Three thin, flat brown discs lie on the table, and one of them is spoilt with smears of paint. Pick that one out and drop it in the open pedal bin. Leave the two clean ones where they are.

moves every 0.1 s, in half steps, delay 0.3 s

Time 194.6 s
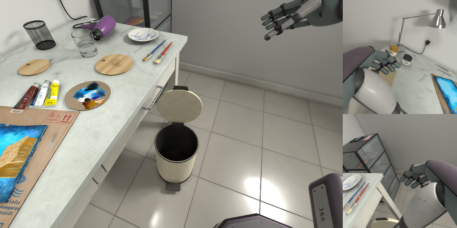C550 R569546372424561523532503595114t515476637i521609641m504609641r487610636l472611618e616444280 L439529166476553581596502527114t515524637i521391641m504391641r487390636l472389618e548449143

hold
Rt508505502i500504499m500501500
Rt538528503i502518494m500509500r500505499l500501500 L502498499
Rt566565490i503529487m500533495r498518496l497506496
Rt561597466i505540475m500541490r497534489l494513491
Rt517607447i504526482m500545478r496537483l489521483 L500500500
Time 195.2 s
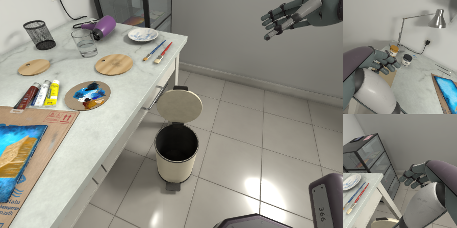C550 R569546372424561523532503595114t520478639i521612640m504610641r487610636l472611618e616444281 L439529166476553581596502527114t515524637i521391641m504391641r487390636l472389618e548449143

R502498499t482579456m500525484r496527484l489521481
Ri501508492m500514489r498514489
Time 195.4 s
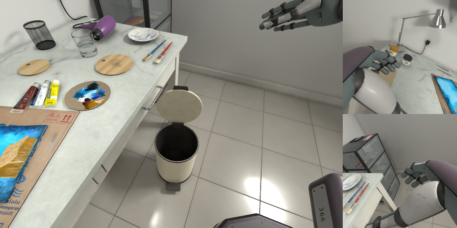C550 R569546372424561523532503595099t571519636i523633631m504632639r486623634l471612617e616444281 L439529166476553581596502527114t515524637i521391641m504391641r487390636l472389618e548449143

Rt487513491m500505495r499508492l497507492
Rt491506498m500504496l499505494
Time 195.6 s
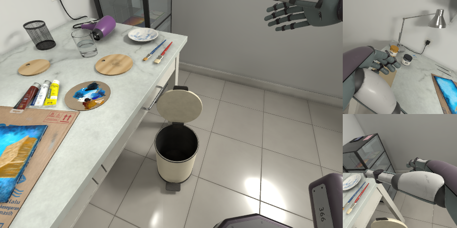C550 R569546372424561523532503595050t586591599i526653617m504661625r484649622l464625608e616444281 L439529166476553581596502527114t515524637i521391641m504391641r487390636l472389618e548449143

R491504500502496499500l499503496
R478510500503490496500t496502500r500501499
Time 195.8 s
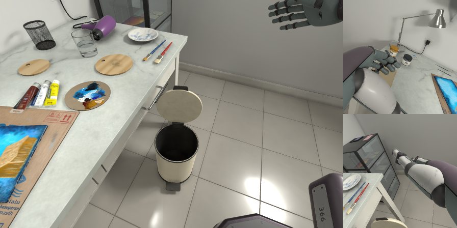C550 R569546372424561523532503595033t570613586i527654615m504666620r482656616l460632602e616444280 L439529166476553581596502527114t515524637i521391641m504391641r487390636l472389618e548449143

R458518502503482494500l500503497
R439522500504474491500l500503496
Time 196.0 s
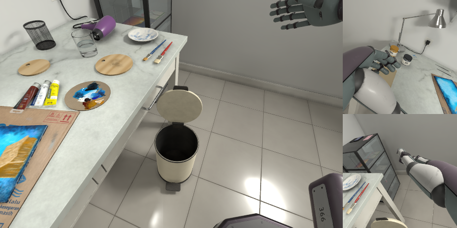C550 R569546372424561523532503595033t565616583i527659611m504669617r482660612l459633600e616443280 L439529166476553581596502527114t515524637i521391641m504391641r487390636l472389618e548449143

R423528500507468487500
R410534497508464485500l499503496
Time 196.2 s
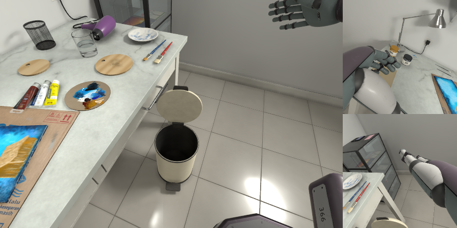C550 R566547372424562521528502596031t561618583i527659610m504670616r482661611l459633600e616444283 L439529166476553581596502527114t515524637i521391641m504391641r487390636l472389618e548449143

R403538497510462484500l499503496
R401538496510462484500l499503497
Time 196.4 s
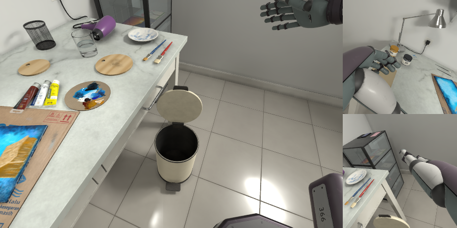C550 R562549372424563517522501597031t561618583i527659610m504670616r482661611l459634599e615445286 L439529166476553581596502527114t515524637i521391641m504391641r487390636l472389618e548449143

R397538493510462484500l499503497
R397540493511462483500l499503496
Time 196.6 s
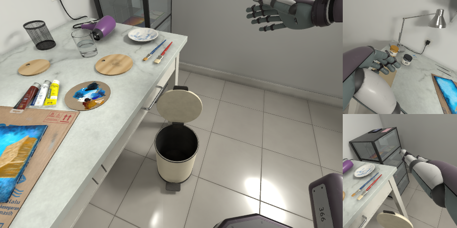C550 R552553371427568508508497600031t561618583i527659610m504670616r482661611l459634599e614447295 L439529166476553581596502527114t515524637i521391641m504391641r487390636l472389618e548449143

R395540490513462482500l500502497
R395540490513464482500
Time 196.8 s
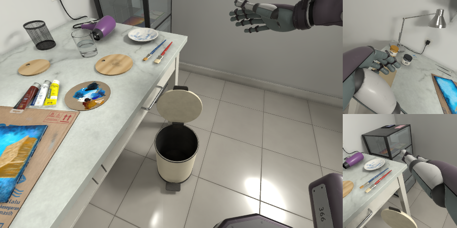C550 R543557370430571502496493600031t561618583i527659610m504670616r482661611l459636597e612449301 L439529166476553581596502527114t515524637i521391641m504391641r487390636l472389618e548449143

R395540485514464484500l500501498
R394542483516464483500l500501498
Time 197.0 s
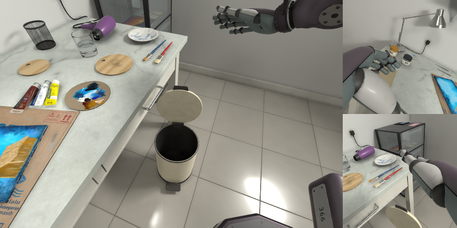C550 R534561369434575496483491598031t561618583i527659610m504670616r482661611l458636596e609452307 L439529166476553581596502527114t515524637i521391641m504391641r487390636l472389618e548449143

R395542481518464484500
R394542479518464484500
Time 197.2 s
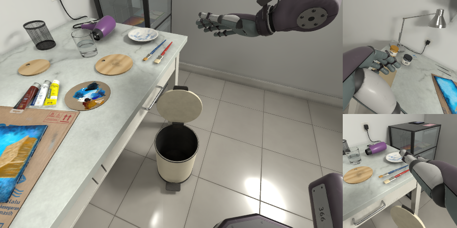C550 R524565368439579492471488595031t561618583i527659610m504670616r482661611l459636597e605456313 L439529166476553581596502527114t515524637i521391641m504391641r487390636l472389618e548449143

R394542474518466484500
R393544473519466485500l499503497e431546541
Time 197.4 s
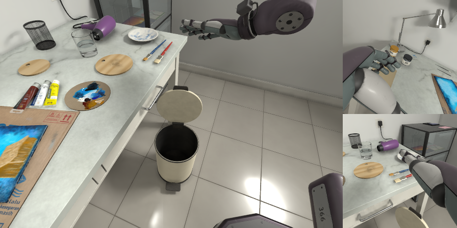C550 R515569366445583489460485590031t561618583i527659610m504670616r482661611l459635599e601459318 L439529166476553581596502527114t515524637i521391641m504391641r487390636l472389618e548449143

R394546470521466484500e425546533
R397548468524466485500l499503496e418544525
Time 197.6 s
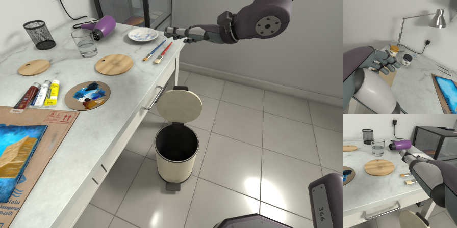C550 R506574364450586488449483584031t561618583i527659610m504670616r482661611l459634599e595463323 L439529166476553581596502527114t515524637i521391641m504391641r487390636l472389618e548449143

R397548464524468485500l500501498
R398552461525468487500l500499500
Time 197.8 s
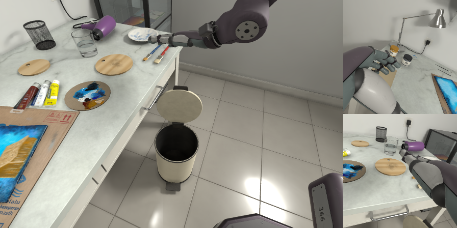C550 R496578361456589488439481577031t561618583i527659610m504670616r482661611l459636597e588467326 L438529166476553581596502527114t515524637i521391641m504391641r487390636l472389618e548449143

R399556458527468488500l500499501e383538480
R403560456527468488500e372538463
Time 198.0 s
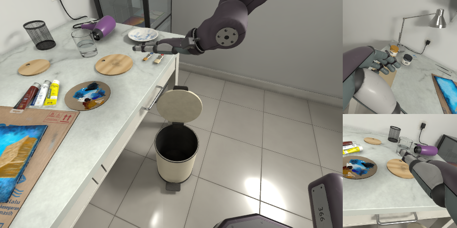C550 R487583358462592490430479568031t561618583i527659610m504670616r482661611l458637595e580471327 L439529166476553581596502527114t515524637i521391641m504391641r487390636l472389618e548449143

R409558455527470488500e374538449
R419558457527474491500e384540446
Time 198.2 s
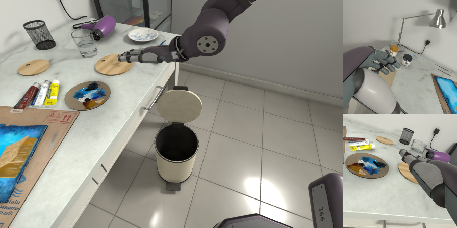C550 R478588355467594493423477559031t561618583i527659610m504670616r482661611l459636595e571475327 L439529166476553581596502527114t515524637i521391641m504391641r487390636l472389618e548449143

R434554465523478492500e402540447
R449546472518482495500e418534451
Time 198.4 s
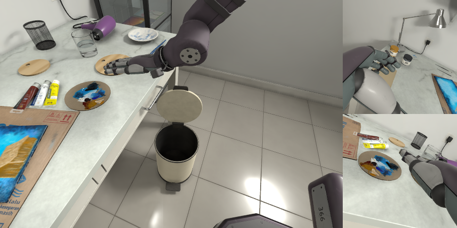C550 R469594351471596498416476549031t561618583i527659610m504670616r482661611l458636596e559479323 L438529166476553581596502527114t515524637i521391641m504391641r487390636l472389618e548449143

R466530482512488496500e444526462
R484514490506494499500e470512477
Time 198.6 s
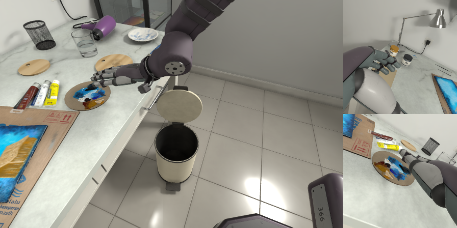C550 R462599347474597503412475540031t561618583i527659610m504670616r482661611l458636596e550482318 L438529166476553581596502527114t515524637i521391641m504391641r487390636l472389618e548449143

hold
hold
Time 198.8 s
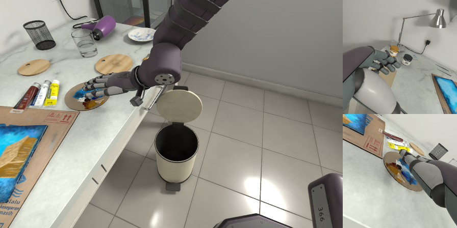C550 R457604345475597507409475534031t561618583i527659610m504670616r482661611l458636596e544485314 L438529166476553581596502527114t515524637i521391641m504391641r487390636l472389618e548449143

hold
hold
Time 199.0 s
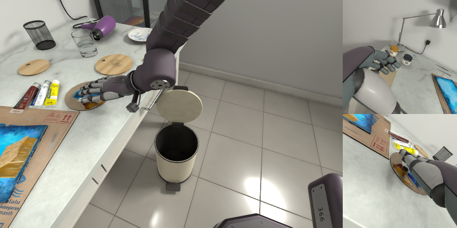C550 R456605344476597508409474532031t561618583i527659610m504670616r482661611l458636596e543485313 L438529166476553581596502527114t515524637i521391641m504391641r487390636l472389618e548449143

hold
hold
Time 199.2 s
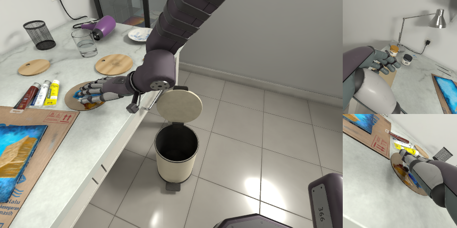C550 R456605345475597508409474532031t561618583i527659610m504670616r482661611l458636596e543485313 L438529166476553581596502527114t515524637i521391641m504391641r487390636l472389618e548449143

R504496500
hold
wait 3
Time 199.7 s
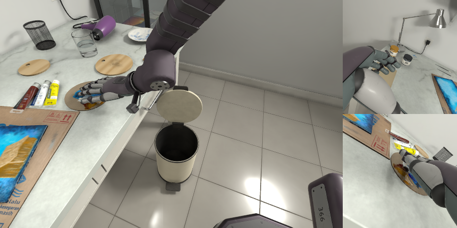C550 R456604345475597508409474532031t561618583i527659610m504670616r482661611l458636596e543485313 L438529166476553581596502527114t515524637i521391641m504391641r487390636l472389618e548449143

R501502502
R499506503
R498508505502500499500
R497510506
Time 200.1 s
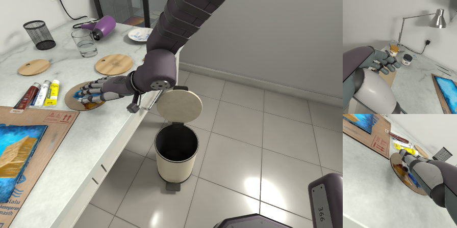C550 R456604345475597508409474532031t561618583i527659610m504670616r482661611l458636596e543485313 L438529166476553581596502527114t515524637i521391641m504391641r487390636l472389618e548449143

R497510506
R496510505
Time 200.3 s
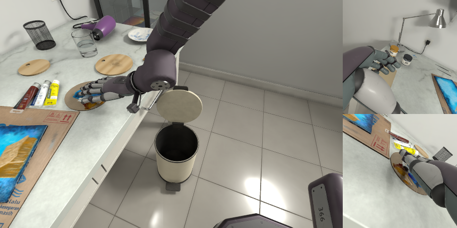C550 R456605345475597508409474532031t561618583i527659610m504670616r482661611l458636596e543486313 L438529166476553581596502527114t515524637i521391641m504391641r487390636l472389618e548449143

R497510504
R498510505
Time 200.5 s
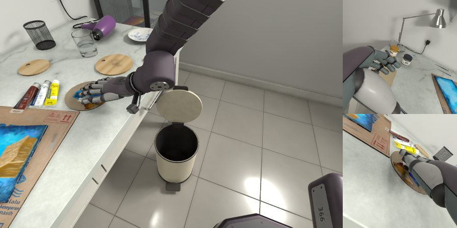C550 R456606346476597509409474532031t561618583i527659610m504670616r482661611l458636596e542487313 L438529166476553581596502527114t515524637i521391641m504391641r487390636l472389618e548449143

R500510504
R501512502
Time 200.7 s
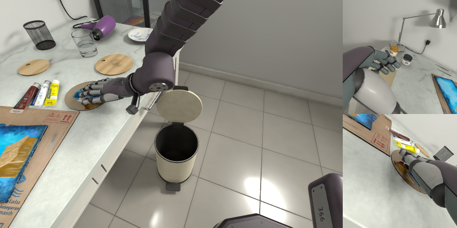C550 R455607346476597509409474532031t561618583i527659610m504670616r482661611l458636596e541488313 L438529166476553581596502527114t515524637i521391641m504391641r487390636l472389618e548449143

R502514499
R502498499m500499501
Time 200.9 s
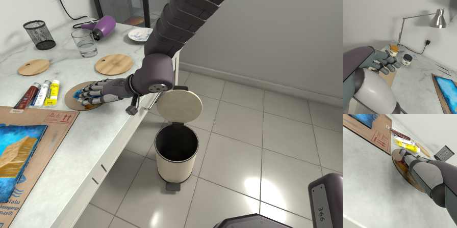C550 R455608347476597509409474532031t561618583i527659610m504670616r482661611l458636596e541489314 L438529166476553581596502527114t515524637i521391641m504391641r487390636l472389618e548449143

Ri500500499m500498503
Ri500499500m501498503
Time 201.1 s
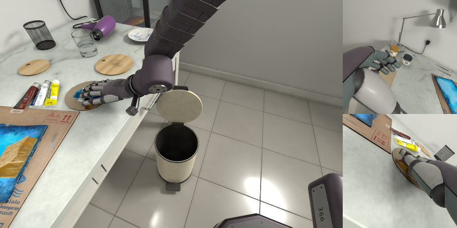C550 R455609347475597509409474532032t561618583i527659610m504672614r482661611l458636596e540490313 L439529166476553581596502527114t515524637i521391641m504391641r487390636l472389618e548449143

hold
hold
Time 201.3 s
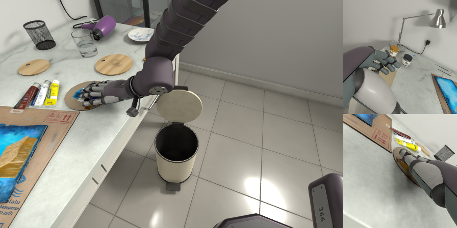C550 R455609347475596509409473532032t561618583i527660610m504672614r482661611l458636596e540489313 L439529166476553581596502527114t515524637i521391641m504391641r487390636l472389618e548449143

Rm500498502
Ri500501500
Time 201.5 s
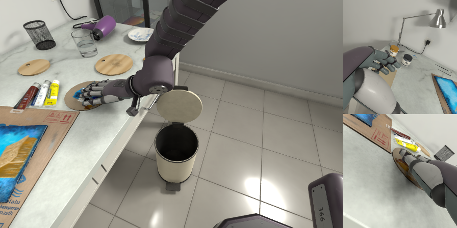C550 R455609347475596509409474532032t561618583i527659610m504671615r482661611l458636596e540489313 L438529166476553581596502527114t515524637i521391641m504391641r487390636l472389618e548449143

R505504497
R512508496m500498502
R528510492
